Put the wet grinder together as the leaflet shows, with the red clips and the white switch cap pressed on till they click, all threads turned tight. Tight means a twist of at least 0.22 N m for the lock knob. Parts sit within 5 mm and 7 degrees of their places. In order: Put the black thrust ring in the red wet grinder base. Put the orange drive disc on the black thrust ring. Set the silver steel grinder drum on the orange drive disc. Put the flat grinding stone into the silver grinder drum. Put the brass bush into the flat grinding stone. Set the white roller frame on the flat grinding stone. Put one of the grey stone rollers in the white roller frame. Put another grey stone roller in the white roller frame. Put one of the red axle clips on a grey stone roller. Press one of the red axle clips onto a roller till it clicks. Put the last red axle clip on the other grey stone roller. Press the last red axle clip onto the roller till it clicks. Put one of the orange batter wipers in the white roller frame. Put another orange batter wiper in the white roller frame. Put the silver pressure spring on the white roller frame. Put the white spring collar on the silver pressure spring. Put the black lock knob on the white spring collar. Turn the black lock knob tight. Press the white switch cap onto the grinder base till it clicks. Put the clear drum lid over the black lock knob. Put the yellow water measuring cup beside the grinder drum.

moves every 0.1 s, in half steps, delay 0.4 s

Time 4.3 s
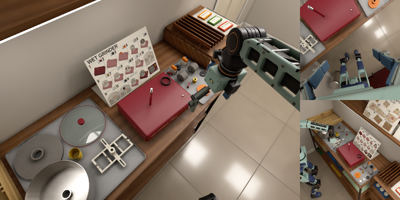C557 R563643337500600501592500539138e576555252

hold
B503498504
B511493513
B522486525
B534479537
B542474547
B548471554
B550470556
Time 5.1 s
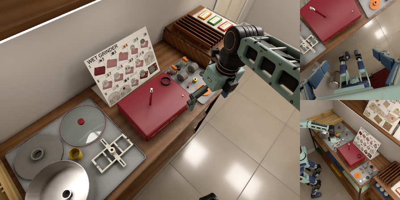C557 R561643339500600501591500541138e576555253

B552469557
B548471553
B542475547
B534479540
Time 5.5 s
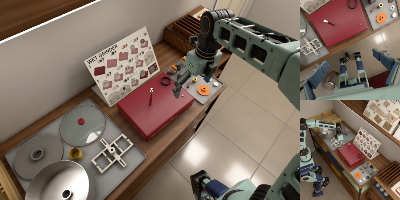C557 R547643356500600501584500554138e574555271

B525484529
B514491517
hold
hold
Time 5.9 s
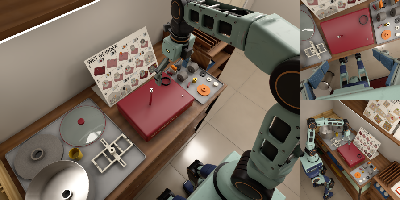C557 R529643371500600500575500566138e569555292

hold
hold
hold
hold
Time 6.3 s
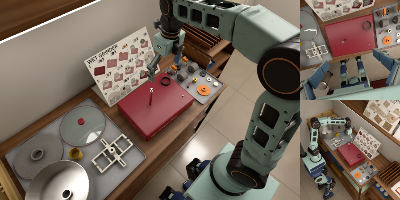C557 R524643374500600500572500569138e566555299

R509508509500498500497
R521518521500496500488
R541534540500490500500
R558548559500484500483
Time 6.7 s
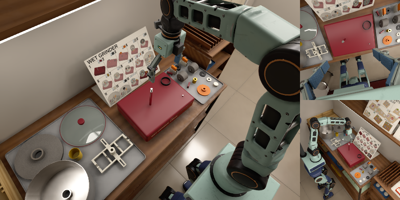C557 R524643374499600501572500569138e566555299

R571556571500478500500
R574560575500474500483
R576564577500470500500
R576564575502468500484
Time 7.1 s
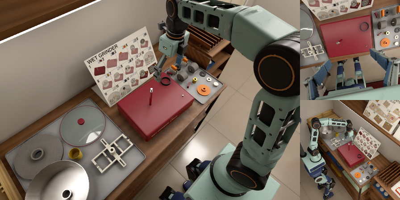C557 R530649381499600500568500573124e565556302

R578564578502466500500
R576562575502464500484
R576564577502464500500
R576562575502464500484
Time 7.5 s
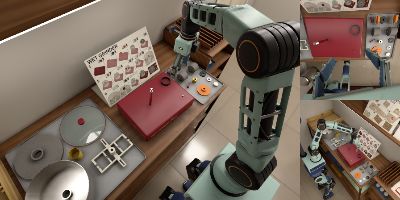C557 R546662397500600499551501586102e562561314

R578562578502464500500
R574562577502464500485
R574562575502466500500
R576564577502466500492e537572570
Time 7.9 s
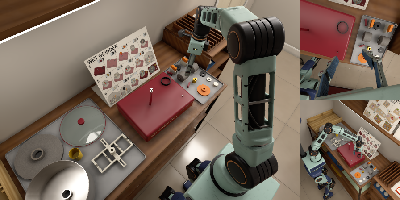C557 R563676413500600499527501596081e564569331

R574562577504470501500
R574562575504472501500
R573558573504476501500
R563554567502480500500
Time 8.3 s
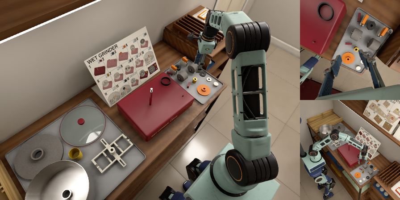C557 R580689430500600498501502600060e572583349

R546538549502488498500
R528524530502494498500
R510508516
hold
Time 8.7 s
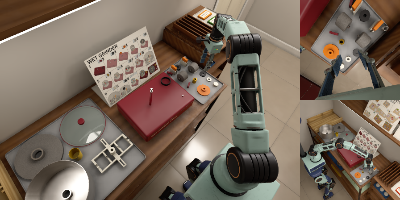C557 R596702445499600499481501598058e582602363

R498500502502500500500
R498498500
hold
hold
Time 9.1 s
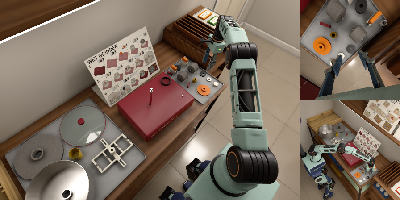C557 R601707451500600499476501597058e588615368

hold
R496512501500500500495
R490526503
R492550501
R496566499
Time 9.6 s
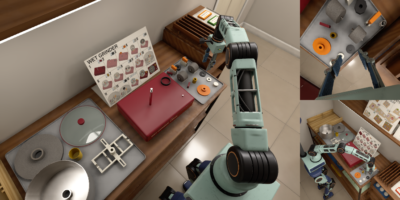C557 R601707451500600500476500597058e588614368

R500568500
R500560500
R500546500
R500530500
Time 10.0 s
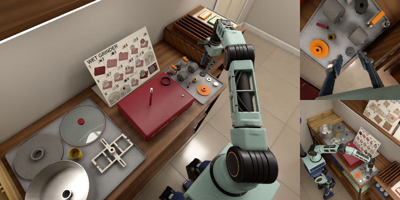C557 R600715451500600499476500597053e587617369

R500516500
hold
hold
hold
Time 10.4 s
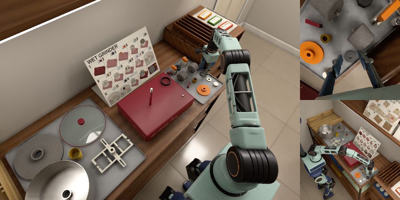C557 R600726451500600499476500597053e588625370

R500500500500500500478
hold
hold
hold
hold
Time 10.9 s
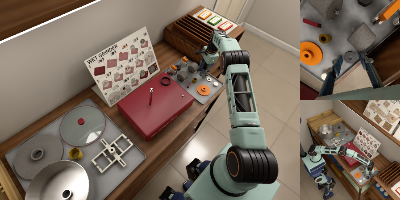C557 R600728451500600500476500597053e588626371

hold
hold
hold
R500486500
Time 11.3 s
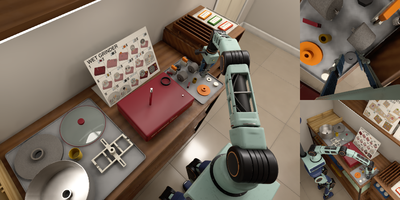C557 R600728451500600500476500597040e588626371

R500466500
R500432500
R496408497
R484406488
R467416473e467424473
R442434452e451410461
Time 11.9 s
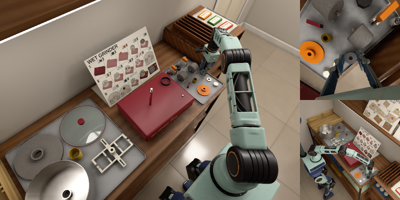C557 R600723451500600500476500597040e588624370

R420446434
R412454425
R412456425
R412458425
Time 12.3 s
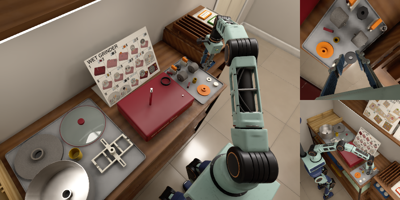C557 R595704447500600501476499597040e584609366

R411458427
R411458427
R412458425
R412458425
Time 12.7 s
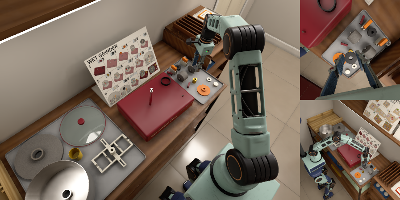C557 R576694432500600501476499597040e573588353

R409458427498500500500
R409458427
R411458427e474470438
R412458425
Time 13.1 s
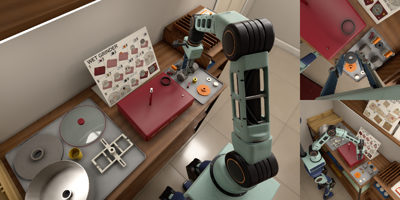C557 R557685415500600501477499597040e565575339

R412458425
R411458427
R411460427
R421470432
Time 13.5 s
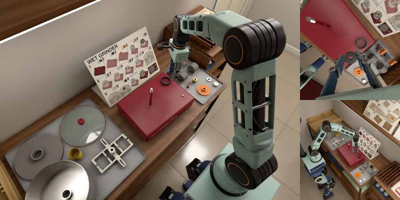C557 R537675399500600501477499597040e560567325

R433482444
R455498463
R476510483
R491510493
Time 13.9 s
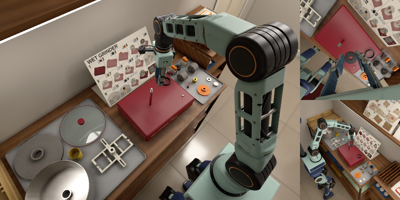C557 R518667383500600500477500597040e558562314

R498504498500498500500
R500500500
hold
hold
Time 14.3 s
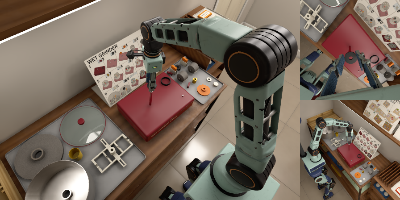C557 R510667377500600500477500597040e556562310

R500506498
R501512494
R501516494
R500516498
R500514500
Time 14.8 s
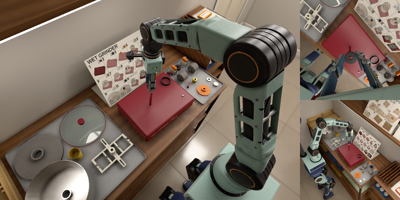C557 R510667376500600500476500597040e555562311

R500510500
R500506500
hold
hold
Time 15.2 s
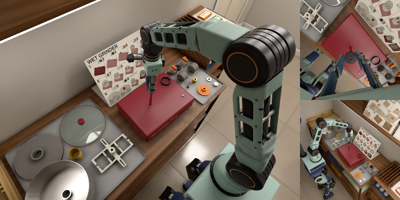C557 R510670376500600500476500597040e555562311

hold
R500510500
R500520500
R500526500
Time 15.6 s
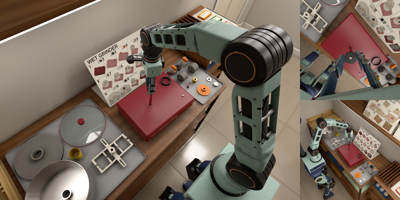C557 R510671376500600500476500597040e555562311

R500524500
R500514500
R500504500
hold
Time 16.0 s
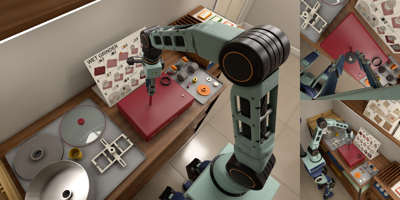C557 R510674376500600500476500597040e554563312

hold
R500512500
R500528500
R500552500
R500570500
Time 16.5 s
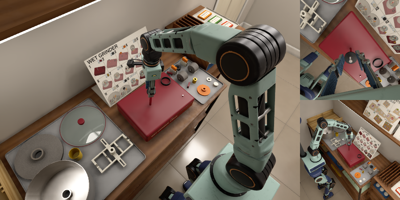C557 R510677376500600500476500597040e553564313

R502578500
R500576500
R500568498
R500556498
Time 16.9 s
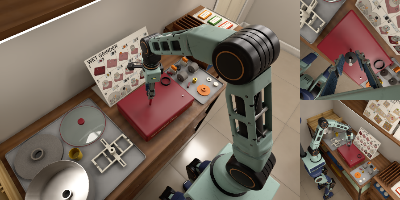C557 R510683376500600500476500597040e551565315

R500540500
R500524500
R500510500
hold
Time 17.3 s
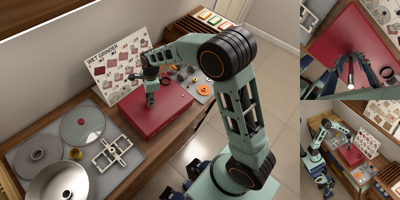C557 R510699376500600500476500597040e546571321

hold
R500500500500500500515
hold
hold
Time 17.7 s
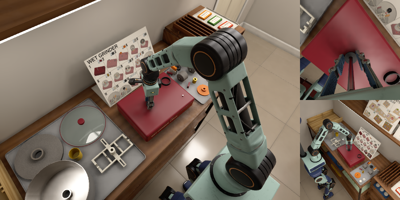C557 R510705376500600500476500597040e544573324

hold
hold
hold
R500486500
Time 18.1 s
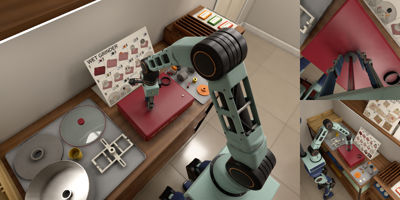C557 R510705376500600500476500597054e544573324

R500466500
R500436500e516474470
R500412500
R500394500
R504392503
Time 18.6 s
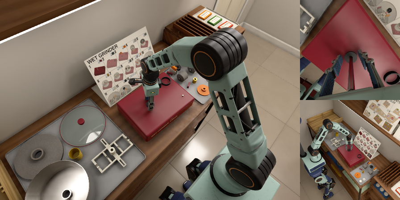C557 R510704376500600500476500597056e544573323

R515410510
R532436519498502498500
R555472528498504500500
R572502536500506500496
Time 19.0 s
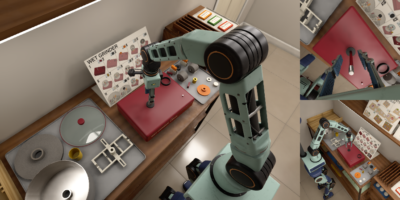C557 R510687375499600500476499597056e550566316

R585530540500506500500
R593546545500508500496
R596554548500508500500
R597556546500508498500
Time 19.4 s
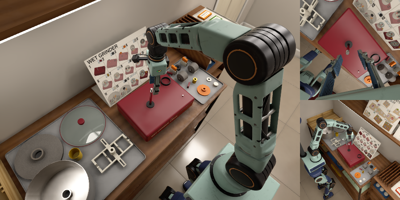C557 R517672379500600500477500597056e557562312

R595554546500510498500
R598554548500510500497
R598554548502510500500e515528553
R597554546502510500500
